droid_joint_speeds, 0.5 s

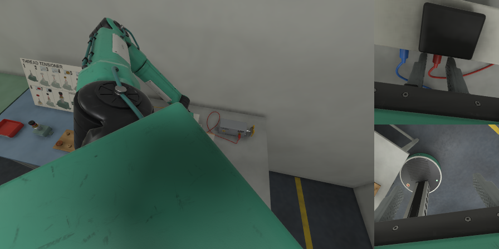R joints -25 132 34 114 -54 78 -139, 488 -309 595, 0 0 -100, 0 -100 0, 110. L joints 62 76 -120 101 -127 37 -86, 362 518 56, 8 7 -99, 70 -71 1, 30. Torso joints 917. Base. Head 57 56. Camera 94 61 846, 30 47 -83, 84 -54 0

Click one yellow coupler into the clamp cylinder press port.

[-0.01, 0.00, 0.00, -0.01, 0.00, 0.00, 0.00, 0.00, 0.13, 0.30, 0.09, 0.33, 0.11, 0.25, -0.14, 0.72, 0.000, 0.000, 0.000, 0.000, 0.00, 0.00]
